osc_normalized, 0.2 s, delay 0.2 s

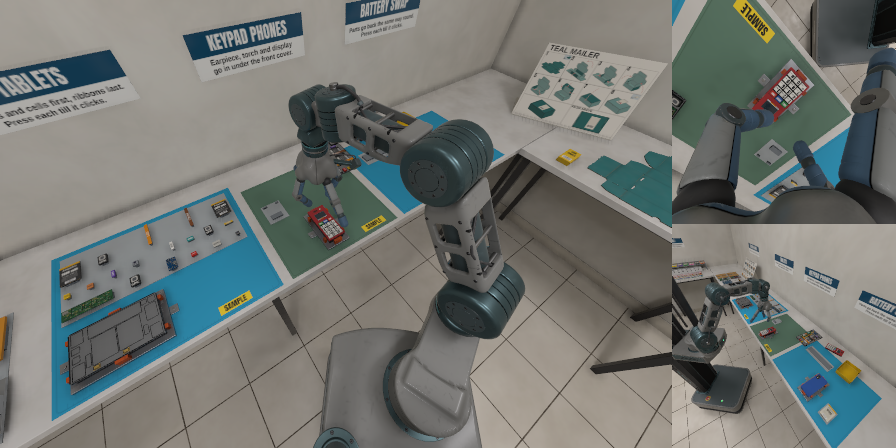R 489 270 163, 0 0 -100, -64 77 0, 45, tips 0 -32 158, 124 0 138, 0 32 157, -124 0 138. Base. Camera 13 171 693, 59 6 -81, 11 -99 0

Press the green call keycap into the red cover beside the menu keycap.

done
